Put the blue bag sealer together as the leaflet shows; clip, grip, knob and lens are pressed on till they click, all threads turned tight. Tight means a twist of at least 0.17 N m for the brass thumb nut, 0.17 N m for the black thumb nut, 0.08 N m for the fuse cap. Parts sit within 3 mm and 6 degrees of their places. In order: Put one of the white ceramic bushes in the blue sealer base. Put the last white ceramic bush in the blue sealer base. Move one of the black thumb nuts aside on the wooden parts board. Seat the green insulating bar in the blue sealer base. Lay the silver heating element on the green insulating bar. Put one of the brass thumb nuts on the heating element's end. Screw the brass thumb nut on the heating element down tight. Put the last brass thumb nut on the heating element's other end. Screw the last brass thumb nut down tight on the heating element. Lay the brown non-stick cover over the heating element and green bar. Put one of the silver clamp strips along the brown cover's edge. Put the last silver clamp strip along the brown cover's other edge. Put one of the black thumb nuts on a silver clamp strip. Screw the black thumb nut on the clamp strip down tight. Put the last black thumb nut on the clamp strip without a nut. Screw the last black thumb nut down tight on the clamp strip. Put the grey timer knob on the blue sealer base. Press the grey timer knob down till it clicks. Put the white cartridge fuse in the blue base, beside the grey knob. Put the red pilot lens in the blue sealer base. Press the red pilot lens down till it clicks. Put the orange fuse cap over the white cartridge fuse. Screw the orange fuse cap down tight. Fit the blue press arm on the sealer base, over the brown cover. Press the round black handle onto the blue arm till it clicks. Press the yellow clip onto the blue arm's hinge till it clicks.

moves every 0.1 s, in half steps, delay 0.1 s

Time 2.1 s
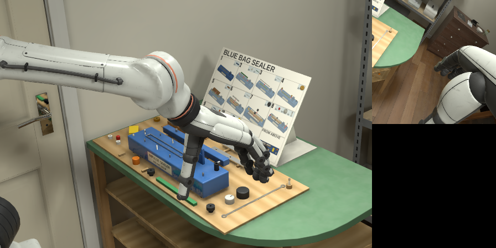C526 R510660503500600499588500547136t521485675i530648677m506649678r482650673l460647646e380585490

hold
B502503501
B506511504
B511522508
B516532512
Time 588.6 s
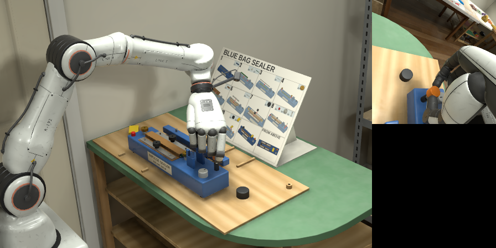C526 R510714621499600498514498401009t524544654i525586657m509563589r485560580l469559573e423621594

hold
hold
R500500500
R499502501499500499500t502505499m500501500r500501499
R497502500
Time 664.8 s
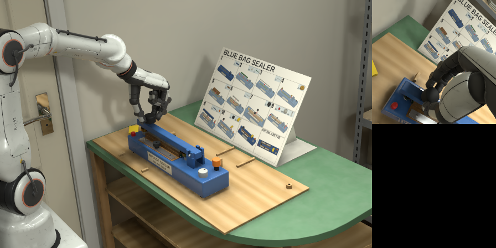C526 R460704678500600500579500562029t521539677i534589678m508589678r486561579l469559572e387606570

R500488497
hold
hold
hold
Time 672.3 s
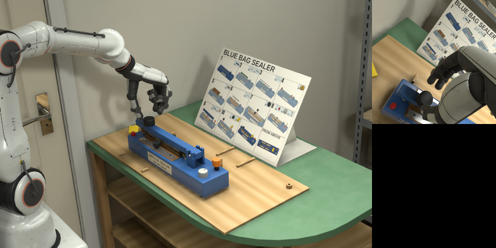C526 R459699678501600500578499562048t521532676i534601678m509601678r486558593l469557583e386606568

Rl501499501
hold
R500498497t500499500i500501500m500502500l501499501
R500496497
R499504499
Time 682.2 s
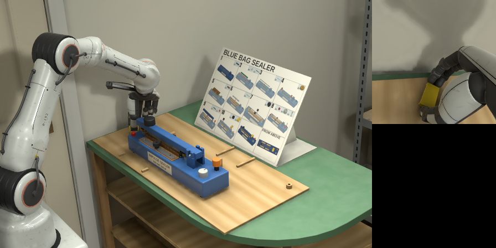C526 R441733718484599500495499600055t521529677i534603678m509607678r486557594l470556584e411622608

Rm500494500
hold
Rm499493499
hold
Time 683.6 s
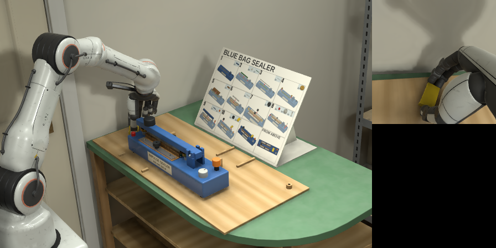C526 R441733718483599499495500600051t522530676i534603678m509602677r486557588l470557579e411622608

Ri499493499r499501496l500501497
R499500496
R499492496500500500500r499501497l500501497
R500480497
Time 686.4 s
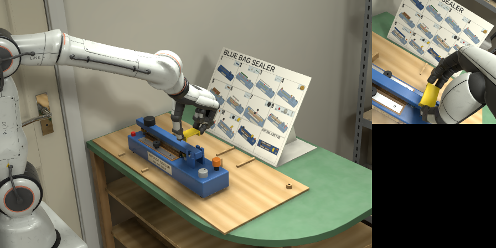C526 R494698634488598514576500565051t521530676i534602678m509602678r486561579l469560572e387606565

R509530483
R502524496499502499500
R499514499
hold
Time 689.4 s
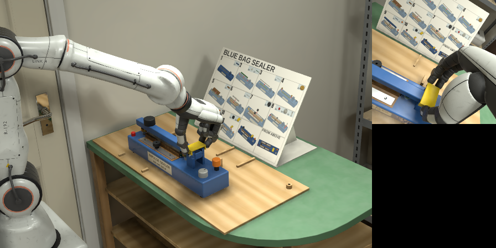C526 R496706630491599514579499562051t521530676i534602678m509602678r486561579l469560572e389606565

R499504499
hold
hold
hold
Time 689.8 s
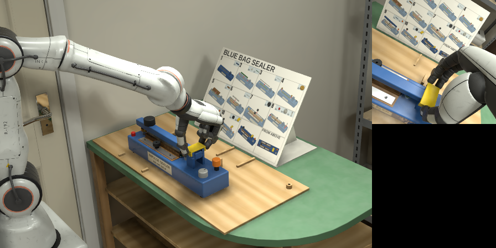C526 R496707630491599514579499562051t521530676i534602678m509602678r486561579l469560572e389606565

Rt501526495i499488498m500487497r499500501l501499501
Rt503540489i498480496m499480494
Rt503544487i498479495m499479493
Rt504545486i498477494m499477492r500500499
Rl500500499
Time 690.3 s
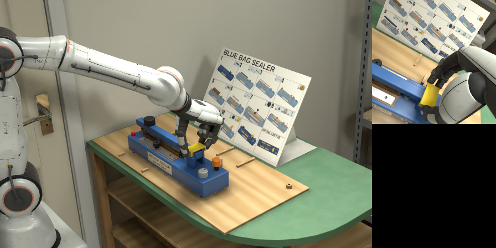C526 R496707630491599514579499562049t521530676i534601678m509601678r485561580l469559573e389606565

hold
Ri497478494r500501499
R499502499
R499506499
R499510499
R499514499
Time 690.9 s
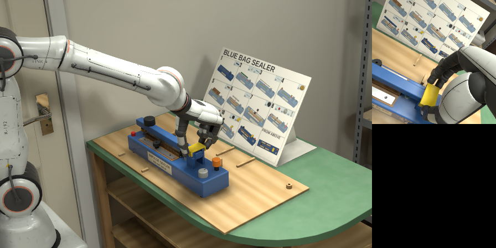C526 R496707630491599514579498562049t521530677i534601678m509601678r486561579l468559572e389606565

R499520499
R499524499
R499528499
R497532500
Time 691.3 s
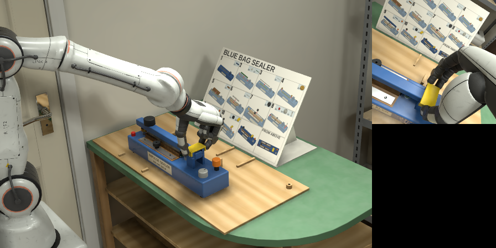C526 R496708630492599514579498561049t521530677i534601678m509601677r486561579l468559572e390606565

R497536500
R497536500
hold
R497534500
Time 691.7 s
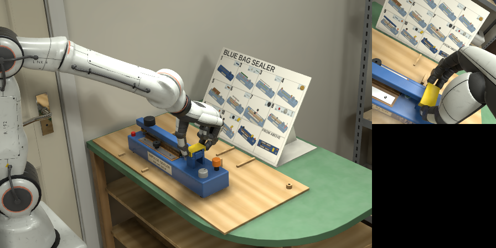C526 R496708630492599514579498561049t522530677i534600677m509600677r486561579l468559572e390606565

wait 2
R497524500
R497512500
R497506500
R497500500
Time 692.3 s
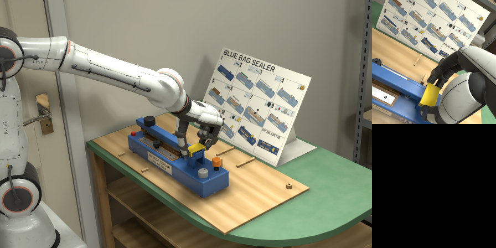C526 R496708630491599514579498561049t522530677i534600678m509600677r486561579l468559572e390606565

R499498499
R499500499
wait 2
Rt502524495i499489498m500488497
Rt500499500i500499500m500499500
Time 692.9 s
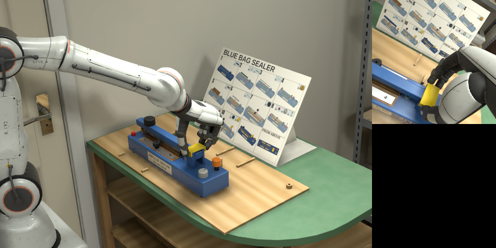C526 R496708630491599514579498561050t522530677i534601678m509600678r486561579l468559572e389606565

Ri500501500m500501500
Rt500499500i500501500m500501500
Rt500499500i500502500m500502500
Rt500498500i500502500m500502500
Rt500492500i500509500m500509500r500498505l501498504
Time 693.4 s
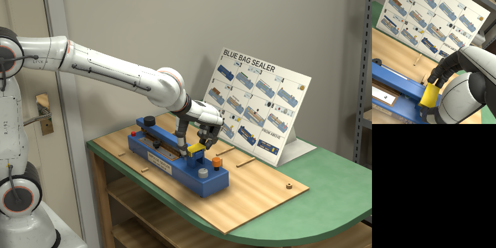C526 R496708630491599514579499562055t522527677i534603678m509603678r486561579l468559572e389606565

Rt500494500i500508500m500508500
Rt500497500i500504500m500504500r500497509l501498508
Rt500501500r500499506l501499506
R499494499r500500505
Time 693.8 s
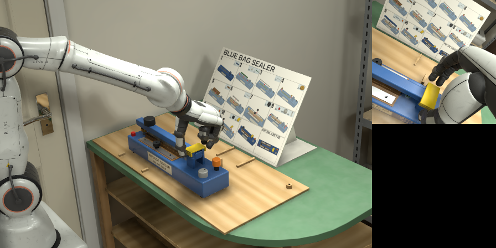C526 R496708630491599514579499562069t522521677i534611678m509611678r486559585l469557577e389606565

R499488499r500500503l500500502
R500478500r500500503l500500503
R500472500r500500503
R499474499r500499502
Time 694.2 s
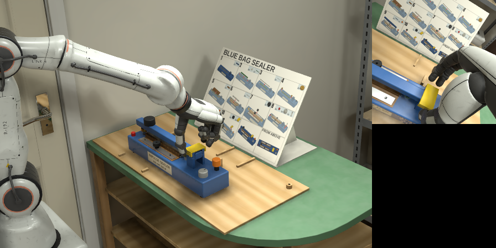C526 R496706630491599514579498562067t522522677i534610678m509610678r486558591l469556583e388606565

Rr500499502l501499501
Rr500499501
hold
hold
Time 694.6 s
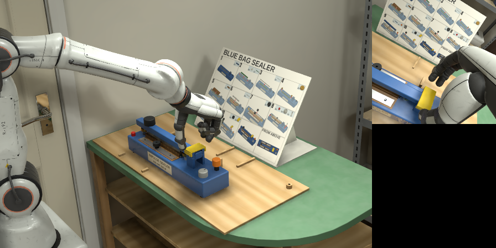C526 R496702630491599514579499562067t522522677i534610678m509610678r486557594l470555585e387606565

R499486499t500496500i500504500m500505500
R497472497497500500500
R490448490493500496500
R483426485489500494500m500501500
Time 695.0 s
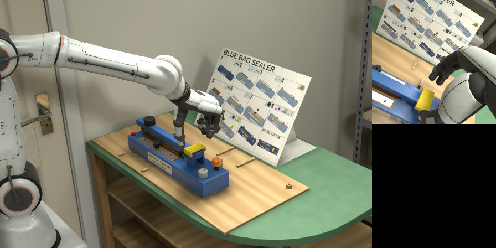C526 R496697629492599511579499562074t521519677i534614678m509615678r486557594l470555585e384605564

R476410481485500490500
R475406480482500490500
R482426484487500493500
R490450490492498497500
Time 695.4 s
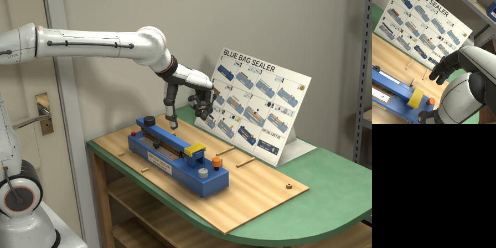C526 R492680625499600502579499561075t522518677i534614678m509615678r486557594l470555585e376606560

R496482496
R499502499
hold
hold
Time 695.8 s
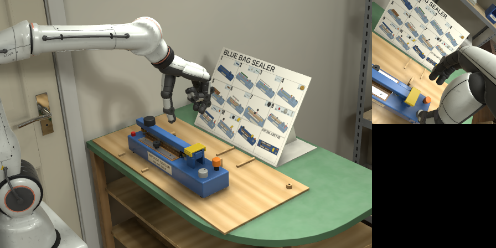C526 R491677624500600500578500562075t522518677i534614678m509615678r486557594l470555585e374606559

hold
hold
hold
hold
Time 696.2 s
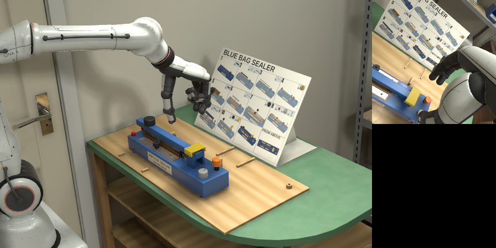C526 R491677624500600500578501562075t522518677i534614678m509615678r486557594l470555585e374606559

hold
hold
hold
hold
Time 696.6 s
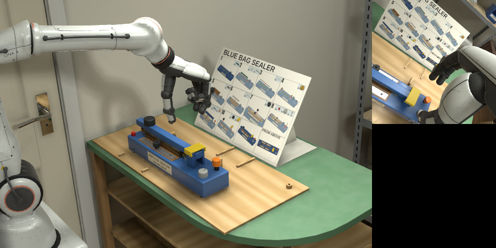C526 R491677624500600500578501562075t522518677i534614678m509615678r486557594l470555585e374606559

done
